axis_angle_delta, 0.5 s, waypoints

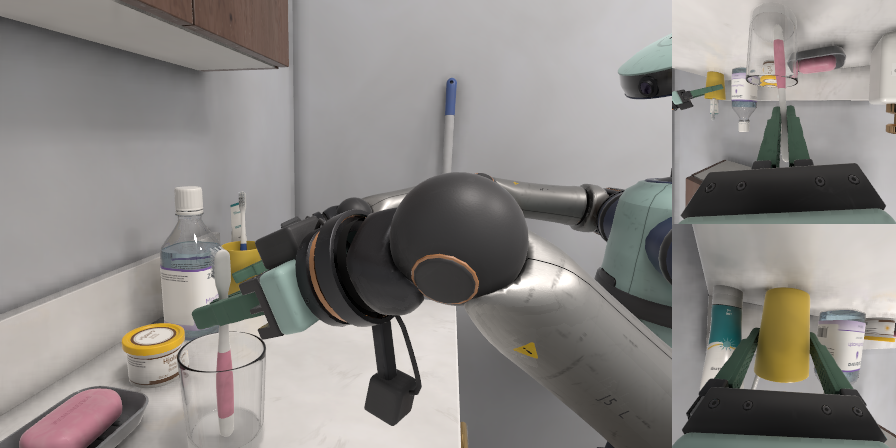R 744 114 58, 81 45 -38, -49 87 0, 68. L 580 477 141, 83 -37 -41, 36 93 -11, 8. Camera 397 789 285, 24 -95 -19, -97 -25 1

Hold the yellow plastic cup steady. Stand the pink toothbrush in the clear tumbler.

right position: -0.1 -0.1 -0.1; rotation: -0.86 -0.47 -0.20 0.1; gripper: 8.0
left position: 0.1 -0.2 0.0; rotation: -0.13 0.06 0.99 0.4; gripper: 3.4
